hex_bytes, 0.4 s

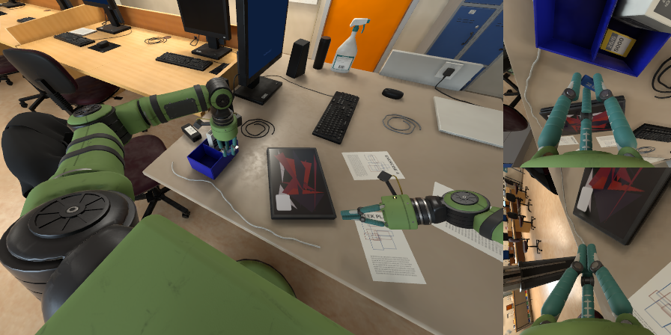R 272 481 185, -80 57 17, 46 41 79, 2. L -86 482 431, 0 100 0, -25 0 97, 23. Camera 586, 0 81 59, 100 0 0

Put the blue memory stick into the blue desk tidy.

801800801800800800FFEADB8428197F67F5D76D2D
